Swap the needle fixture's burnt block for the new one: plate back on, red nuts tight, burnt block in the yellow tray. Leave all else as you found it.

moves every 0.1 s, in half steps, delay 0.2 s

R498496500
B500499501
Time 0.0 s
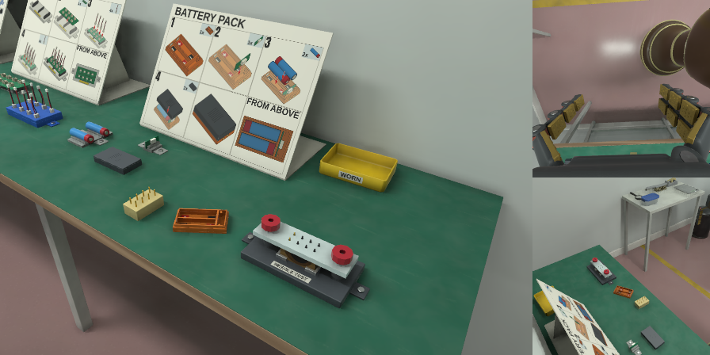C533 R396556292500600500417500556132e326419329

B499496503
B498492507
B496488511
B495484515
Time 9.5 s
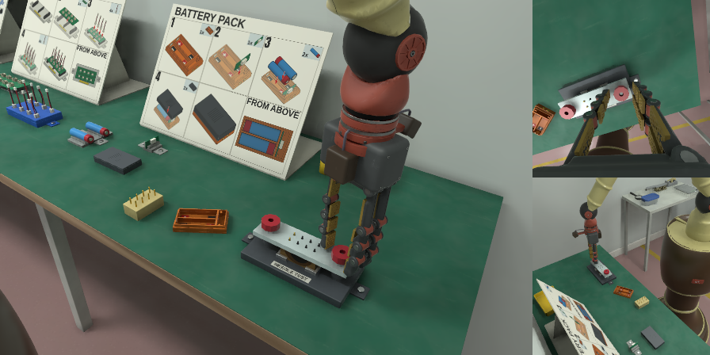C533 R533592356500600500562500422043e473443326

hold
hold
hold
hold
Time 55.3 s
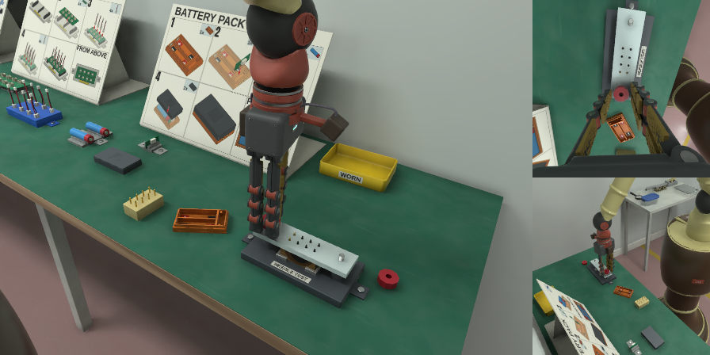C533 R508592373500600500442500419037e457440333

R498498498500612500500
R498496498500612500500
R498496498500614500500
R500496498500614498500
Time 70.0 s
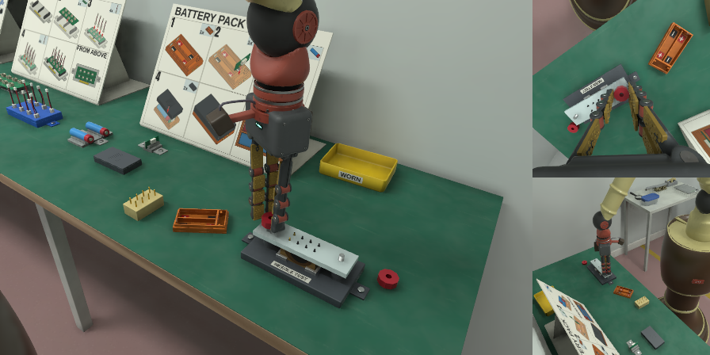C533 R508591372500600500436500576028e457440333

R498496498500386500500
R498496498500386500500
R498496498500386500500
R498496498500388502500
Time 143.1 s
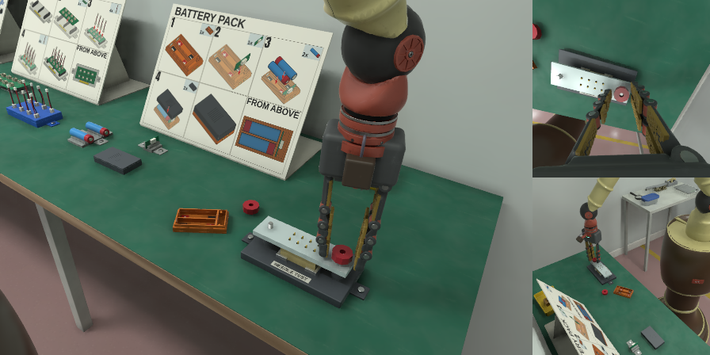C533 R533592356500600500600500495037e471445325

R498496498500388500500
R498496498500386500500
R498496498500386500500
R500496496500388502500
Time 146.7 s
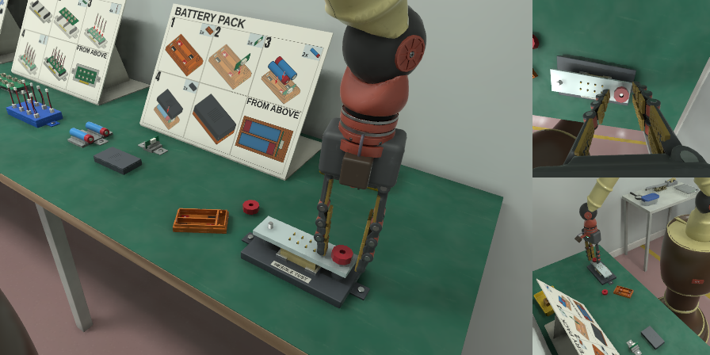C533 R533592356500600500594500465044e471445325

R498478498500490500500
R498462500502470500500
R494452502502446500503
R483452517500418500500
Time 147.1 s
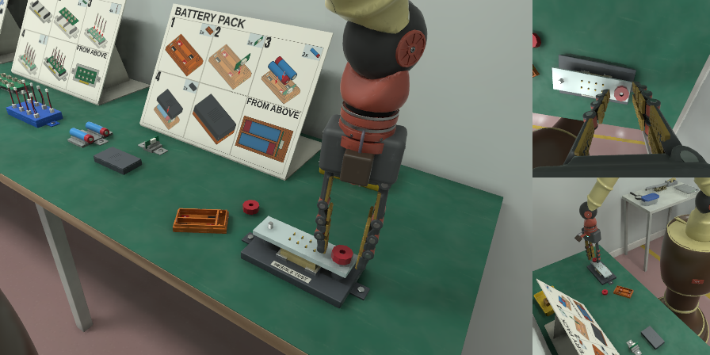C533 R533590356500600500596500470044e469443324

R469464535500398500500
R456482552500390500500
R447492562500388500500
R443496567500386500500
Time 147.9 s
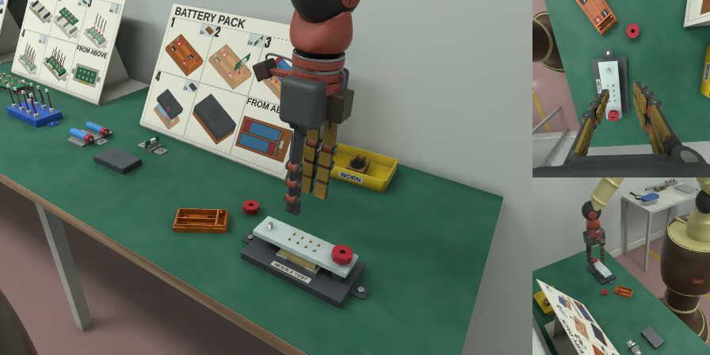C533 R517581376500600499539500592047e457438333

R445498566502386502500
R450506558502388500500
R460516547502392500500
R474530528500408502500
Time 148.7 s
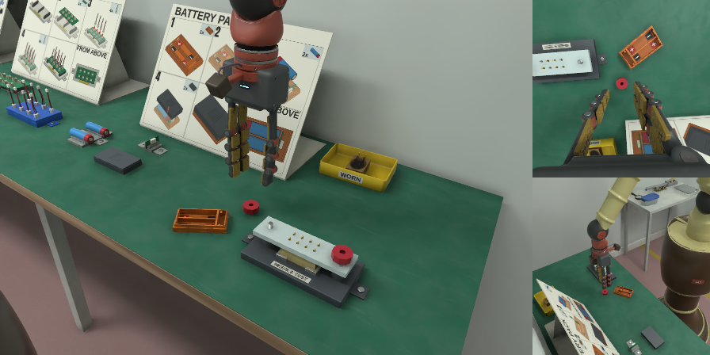C533 R500589397500600499413500549047e453443345

hold
hold
hold
R500504496
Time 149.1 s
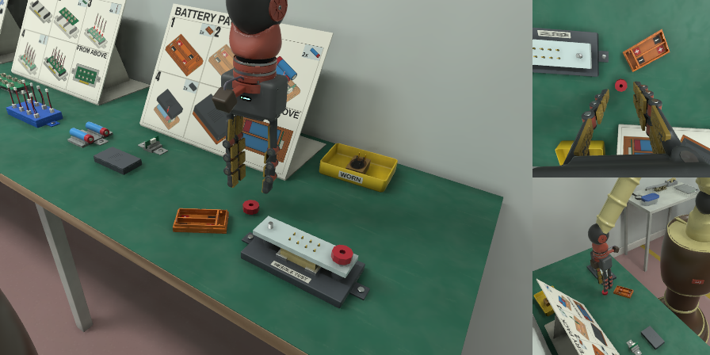C533 R500591397500600500411500545047e453444346

R500516496
R498530496
R498540498
R498540496
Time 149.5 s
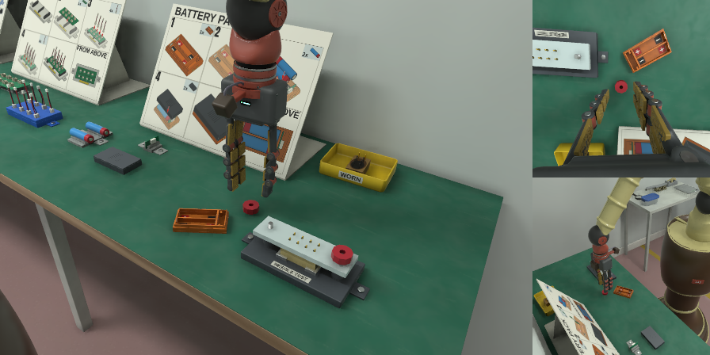C533 R500595397500600500411500546047e454446347

R498534496
R500520496
R498510496
hold
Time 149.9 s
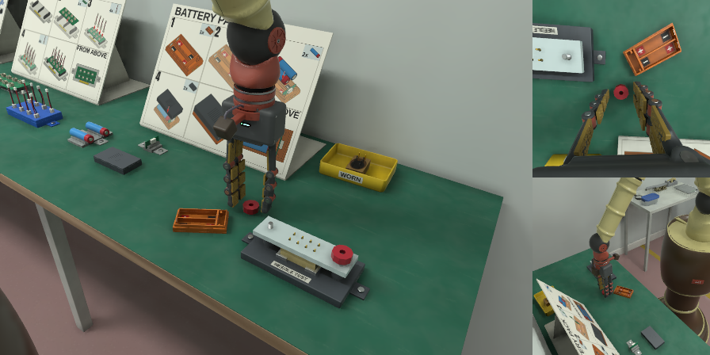C533 R500603397500600499411500546047e457451350

hold
R500496498502500500477
hold
hold
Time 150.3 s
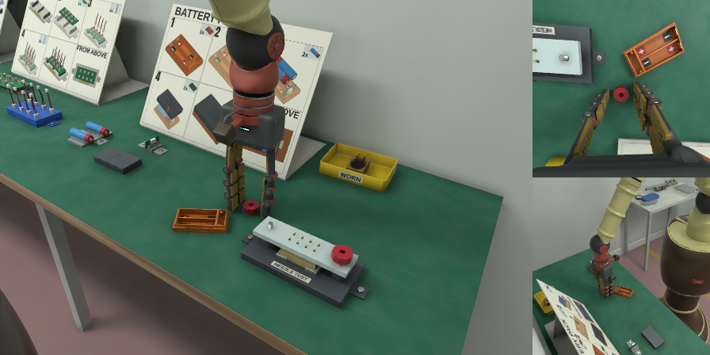C533 R500603397500600500411500546047e457451350

R498496498
hold
hold
hold
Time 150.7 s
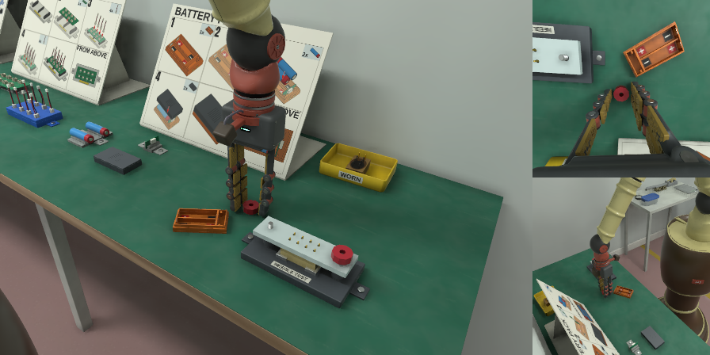C533 R500603397500600500411500546029e457451350

hold
R500496498500500500495
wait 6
R498488498500492500500
R498478498500480500500
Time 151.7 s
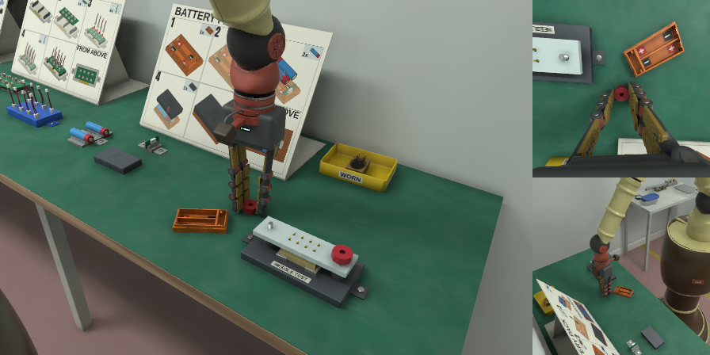C533 R500603397500600500411500546028e457451350

R498460498500456500500
R498446496500432500500
R500434498500410500500
R500434496500396500500
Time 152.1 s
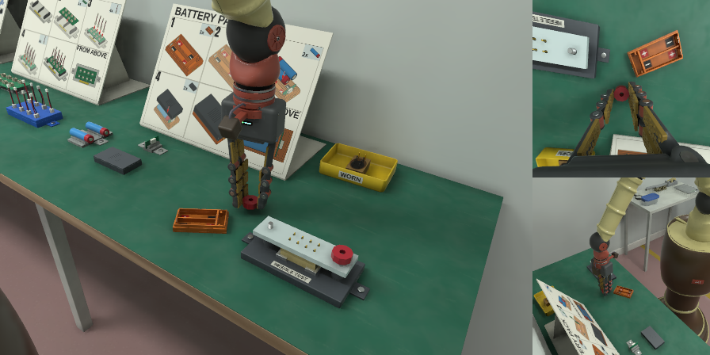C533 R500598397500600500403500524028e455446347

R503440488500392500500
R506450475500390500500
R515466455500390500500
R521482436500390500500
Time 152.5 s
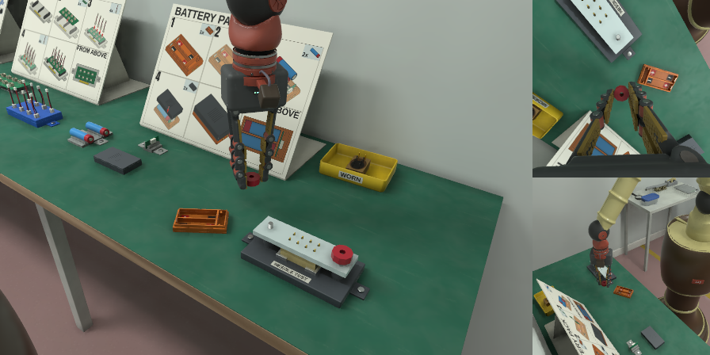C533 R500585395500600500413500451028e451439341

R524494422498390500500
R526496422500390500500
R521506432500394500500
R514514449500404498500
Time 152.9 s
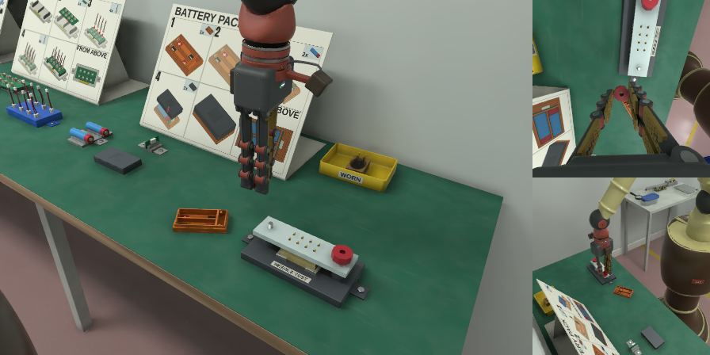C533 R505582382500600500475500403028e452436333

R506524469498426498500
R503524486498452498500
R500516496500478500500
R500506498
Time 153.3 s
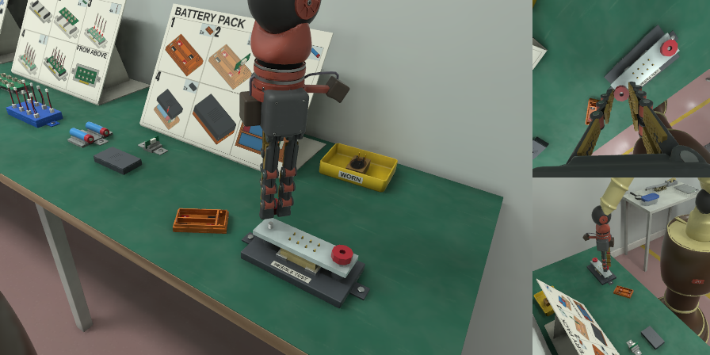C533 R508586373500600500537500407028e455438332

hold
hold
hold
hold
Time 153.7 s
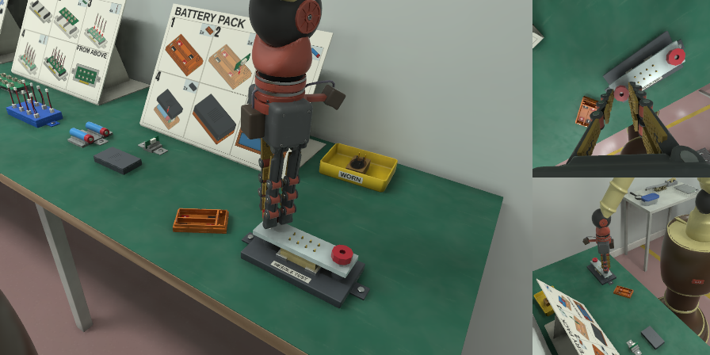C533 R508588373500600500542500409028e456438332

hold
R498498498
R496500496500498500500
R496502496
R498504498
R500504498
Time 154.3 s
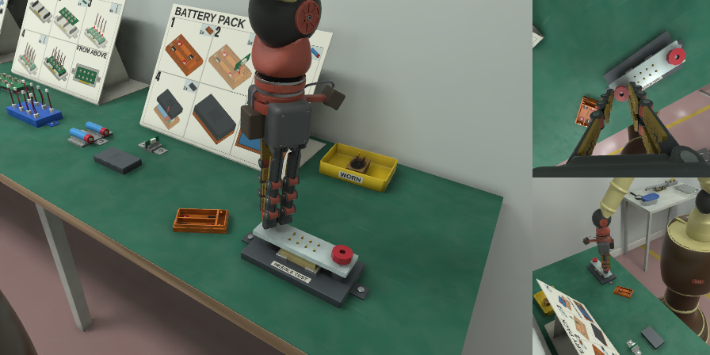C533 R508589373500600500542500409028e456439332

R500504498
R498504496
R498504498
R498504498
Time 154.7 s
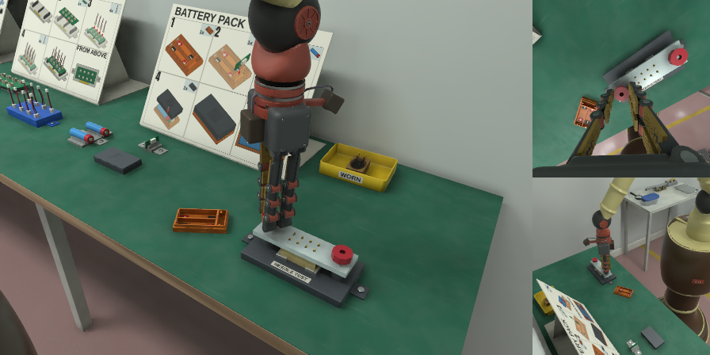C533 R508590373500600500542500409028e457439333

R500504498
hold
R500496498
hold
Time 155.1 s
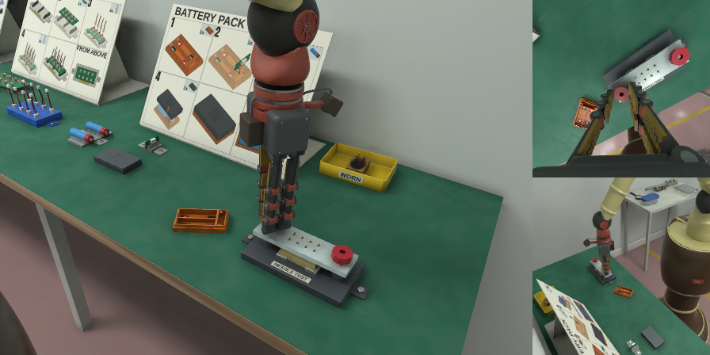C533 R508591373500600500542500409028e457440333

hold
hold
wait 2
R498498498500546498500
R498498498500594498500
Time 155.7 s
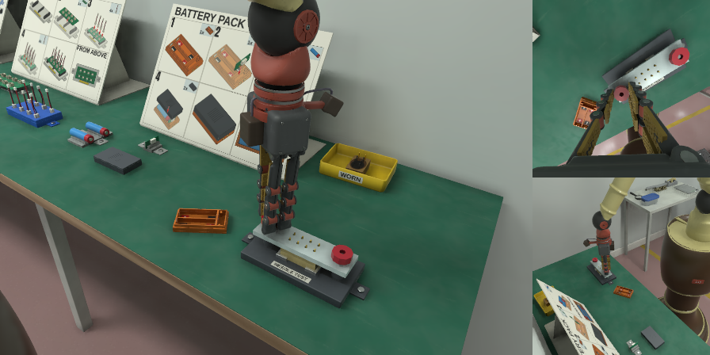C533 R508591373500600500542500409028e457440333

R500498498500612500500
R500498498500612500500
R498498498500614500500
R498498498500614500500
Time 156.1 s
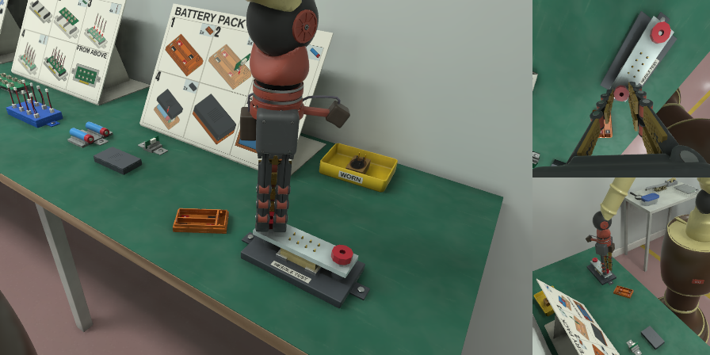C533 R508591373500600500480500402028e457440333

R498498498500614500500
R498498498500614500500
R498498498500612500500
R498498498500612500500
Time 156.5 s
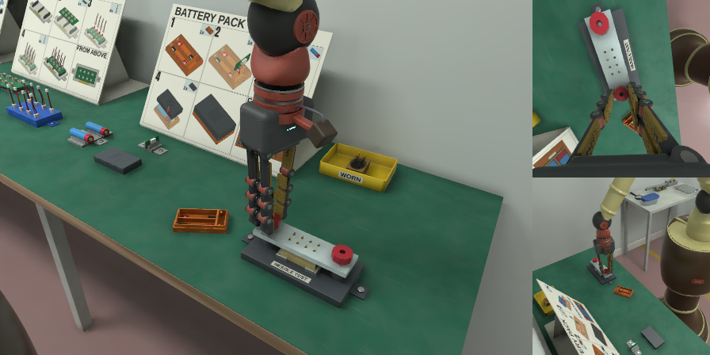C533 R508591373500600500414500449028e457440333

R498498498500614500500
R498498498500614500500
R498498498500614500500
R498498498500614500500
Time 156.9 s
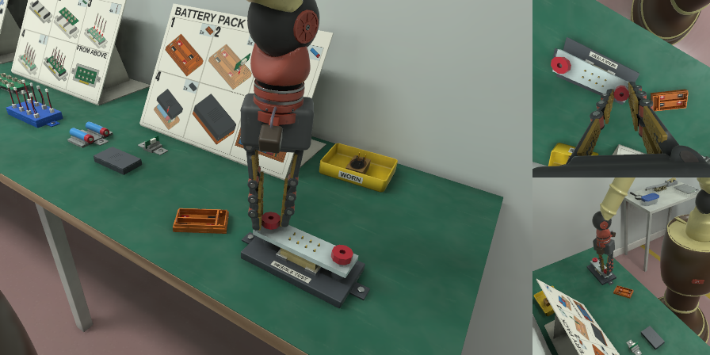C533 R508591373500600500404500529028e457440333

R498498498500614500500
R498498498500612500500
R498498498500612500500
R498498498500614498500
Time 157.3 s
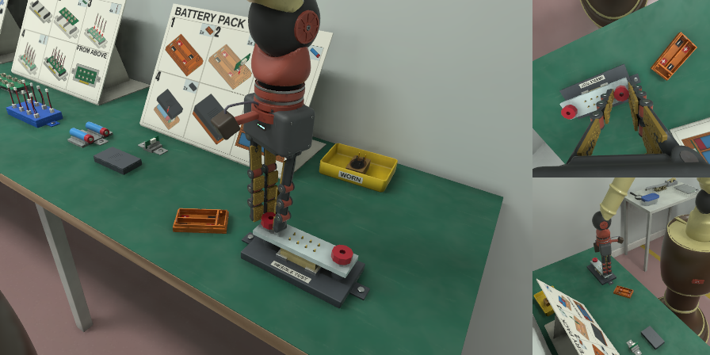C533 R508591373500600500457500590028e457440333

R498498500500614498500
R498498500500614500500
R498498500502614500500
R498498500500614500500
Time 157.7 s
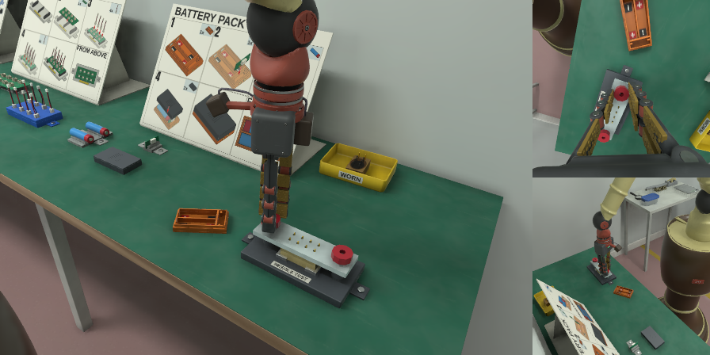C533 R508591372500600500538500592028e457440333

R498498500500612500500
R500498500502612500500
R500498500502614500500
R500498500500614500500
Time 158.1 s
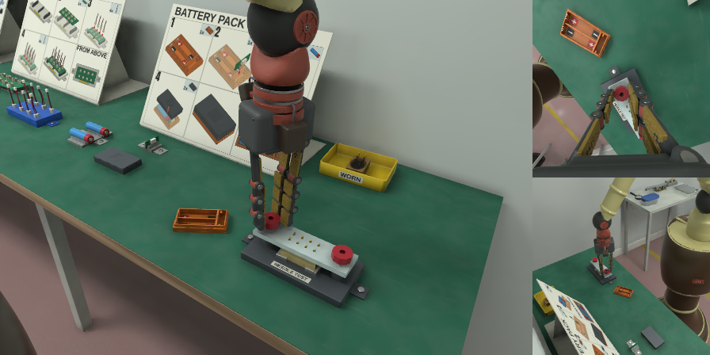C533 R508591372500600500594500534028e457440333

R500498500500614498500
R500498500500606498510
R500498498502568500509
R500498498502528500500
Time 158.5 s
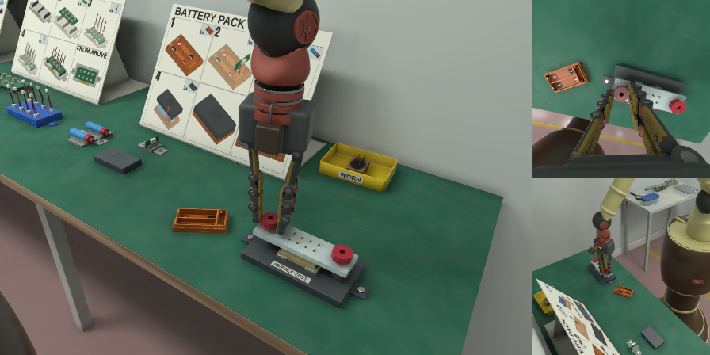C533 R508591373500600500589500454028e457440333

hold
hold
R500496498500500500500
hold
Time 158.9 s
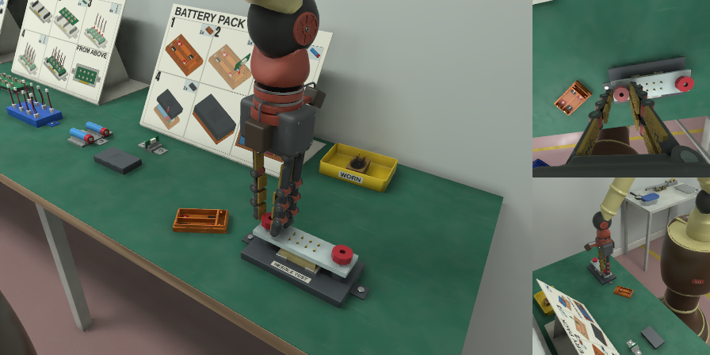C533 R508591373500600500577500436037e457440333

hold
hold
R498496498500454500500
R498496498500408500500
R498496498500388500500
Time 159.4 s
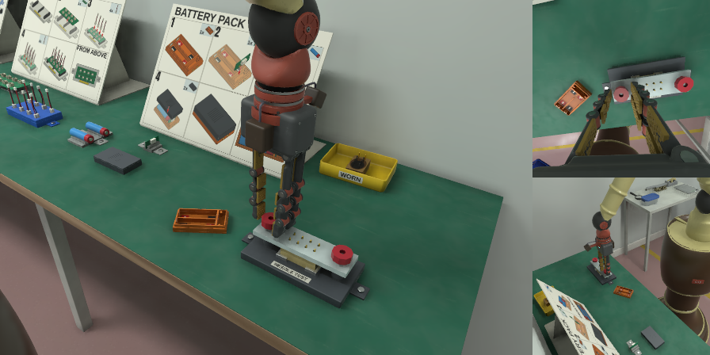C533 R508591373500600500579500438037e457440333

R498496498500386500500
R500496496502386500500
R500498496502386500500
R498498496500386500500
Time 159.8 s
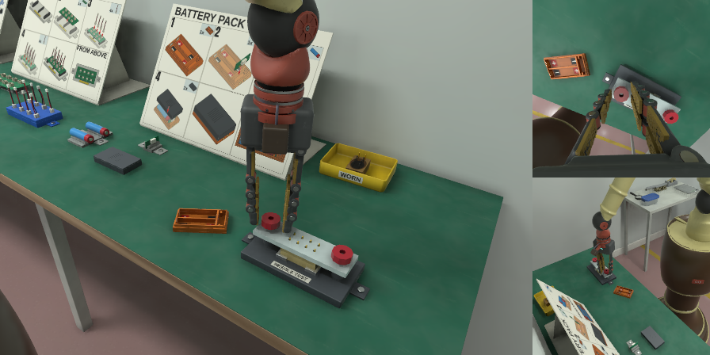C533 R508591373500600500599500515037e457440333

R498496498500386500500
R500496500500386500500
R500496498500388500500
R498498496500388500500
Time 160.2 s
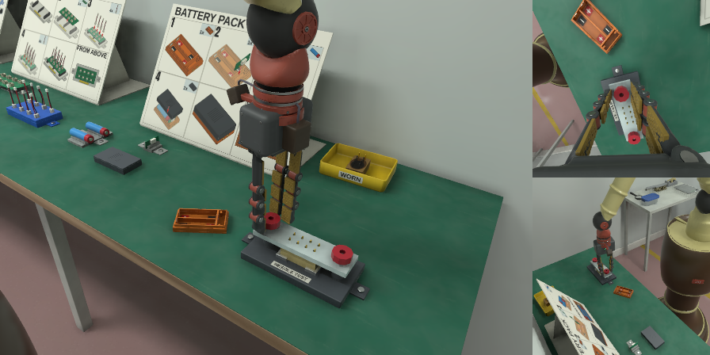C533 R508591373500600500555500583037e457440333

R498496496500386500500
R500496498500386500500
R500496498500386500500
R498498498500386500500
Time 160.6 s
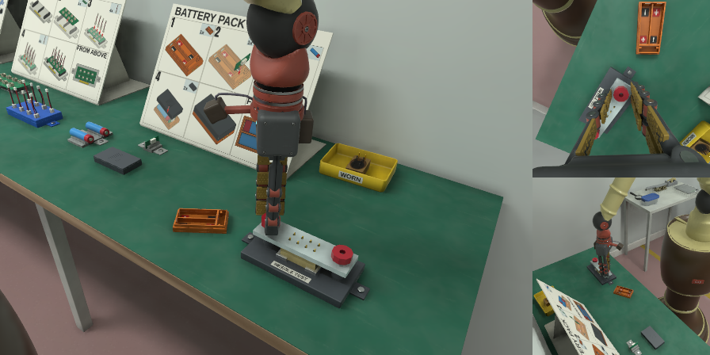C533 R508591373500600500475500597037e457440333

R498498498500386500500
R498496498500386500500
R500496498500388500500
R500496498500388500500
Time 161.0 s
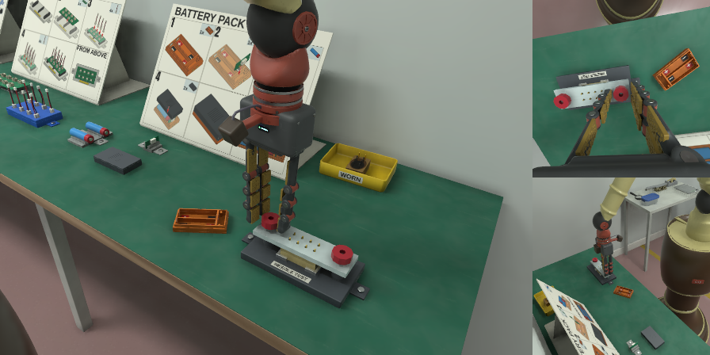C533 R508591373500600500411500546037e457440333

R500498498500386500500
R498496498500386500500
R498496496500386500500
R498496496500386500500
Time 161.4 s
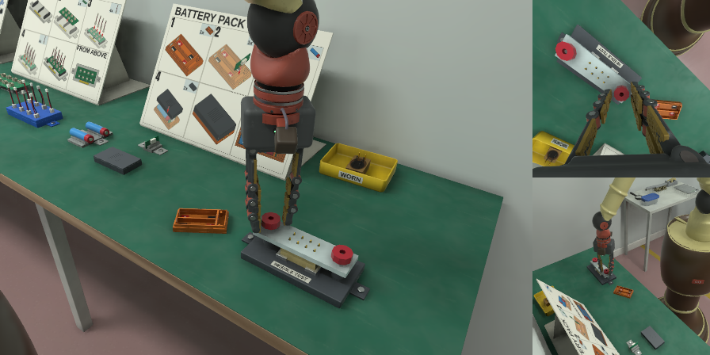C533 R508591373500600500406500466037e457440333

R498498498500388500500
R500496498500388500500
R500496498502386500487
R500496498502386500500
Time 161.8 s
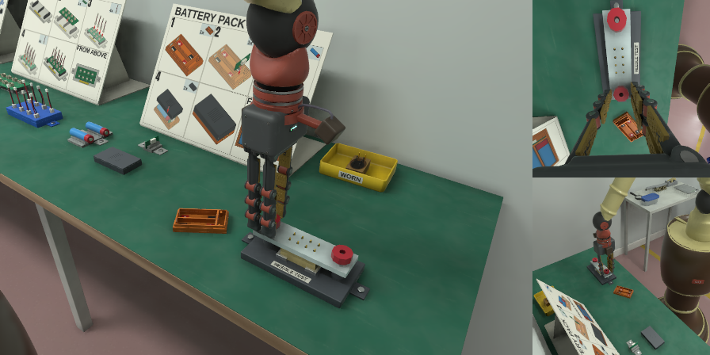C533 R508591373500600500462500408037e457440333

R498498496500394500500
R498496498500434500500
R498496498500486500500
R500496498500546500500
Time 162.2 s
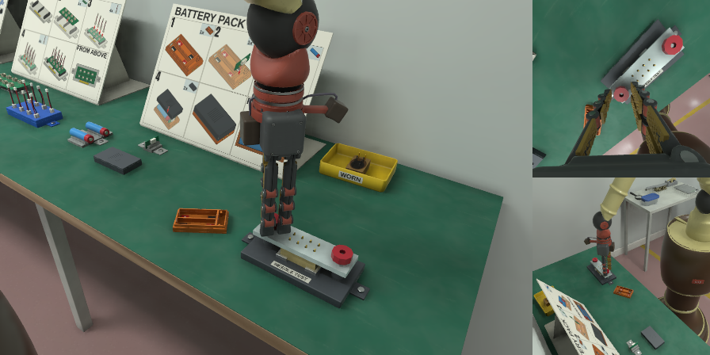C533 R508591373500600500538500408036e457440333

R500498498500590500500
R498498498500610500500
R498498498500612500495
R498496498500612500500
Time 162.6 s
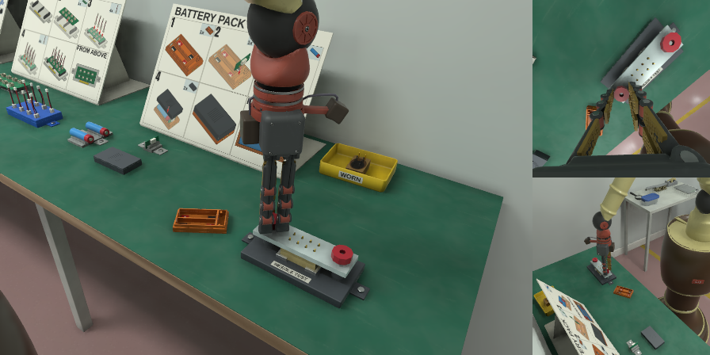C533 R508591373500600500499500400028e457440333

R498496498500614500500
R498496498500614500500
R498496498500612500500
R498496498500612500500
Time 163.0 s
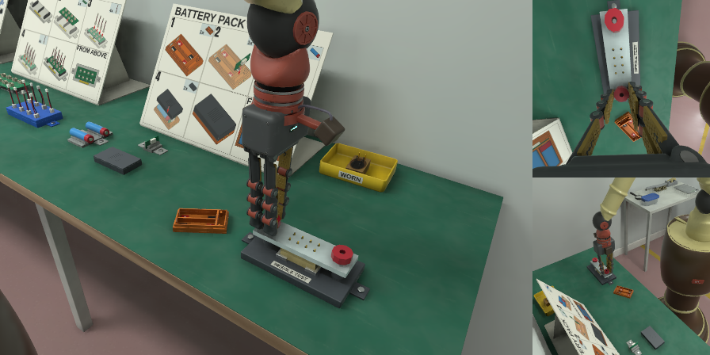C533 R508591373500600500425500433028e457440333

R498496498500614500500
R498496498502614500500
R498498498502612500500
R498498500500612500500
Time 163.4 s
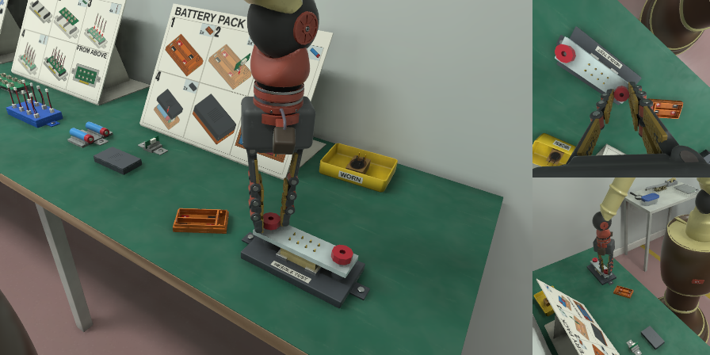C533 R508591372500600500401500510028e457440333

R498498500500614500500
R498498500500614500500
R498498500502612500500
R498496500502612500500
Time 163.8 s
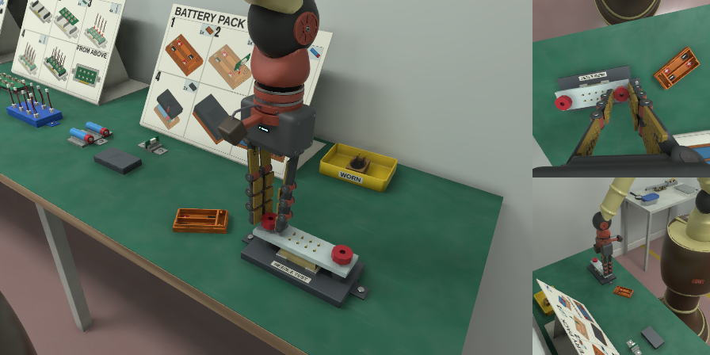C533 R508591372500600500440500580028e457440333

R500496500500614500500
R500496500500614500500
R500496500500614498500
R500496500500612498500
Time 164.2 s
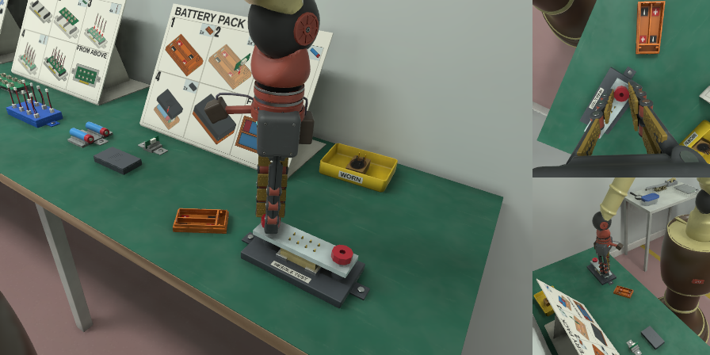C533 R508592372500600500519500598028e457440333

R500496500500612498500
R500496500502614500500
R500496498502614500500
R500496498500612498500
